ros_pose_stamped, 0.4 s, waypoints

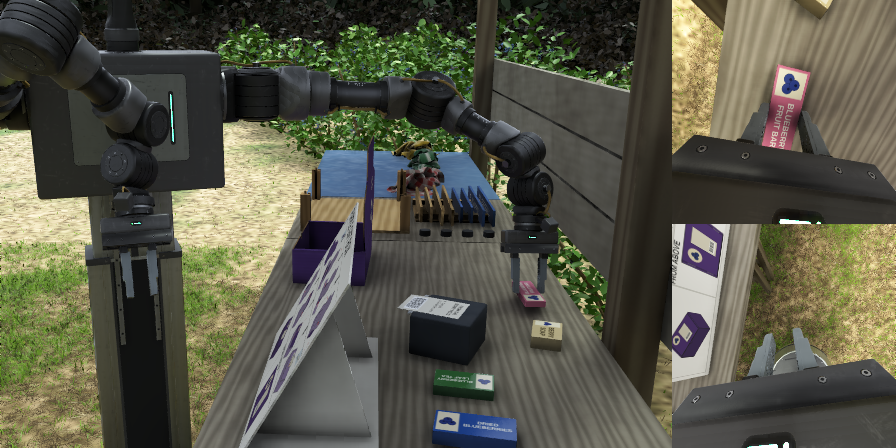R 396 -15 148, 43 0 -90, 1 -100 0, 26. L 350 773 40, 24 -9 -97, -35 -94 0, 41. Base. Camera 1526 -77 562, -91 32 -27, 33 94 1
right_pose: {position: {x: 0.3956, y: -0.0150, z: 0.1476}, orientation: {x: 0.976, y: 0.004, z: 0.219, w: 0.001}}
right_gripper: {position: 0.0259}
left_pose: {position: {x: 0.3499, y: 0.7729, z: 0.0399}, orientation: {x: 0.976, y: -0.174, z: 0.128, w: 0.025}}
left_gripper: {position: 0.0413}
base: {forward: 0.0000, left: 0.0000, turn_left: 0.000}

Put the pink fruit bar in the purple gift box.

right_pose: {position: {x: 0.3949, y: -0.0156, z: 0.1479}, orientation: {x: 0.976, y: 0.004, z: 0.219, w: 0.000}}
left_pose: {position: {x: 0.4026, y: 0.6577, z: 0.1334}, orientation: {x: 0.974, y: -0.161, z: 0.154, w: 0.033}}
left_gripper: {position: 0.0386}
base: {forward: -0.0001, left: 0.0000, turn_left: 0.000}
